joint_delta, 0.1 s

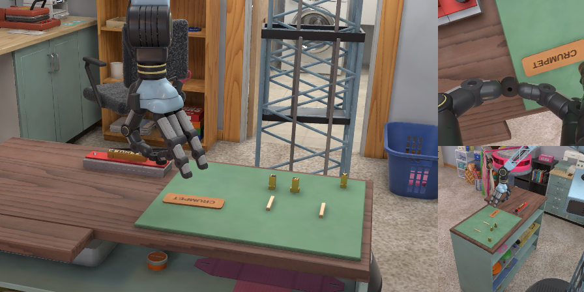R joints 53 82 35 78 -60 39 -56, 701 -372 895, 2 3 -100, 47 88 3, 19, tips 0 -24 158, 30 101 174, 0 18 160, -30 104 173. Torso joints 839. Camera 1850 -148 1359, -93 -7 -35, -9 100 3

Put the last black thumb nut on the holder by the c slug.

R542494485508513493540485t500504498i500497501m500494497r500497501 T502
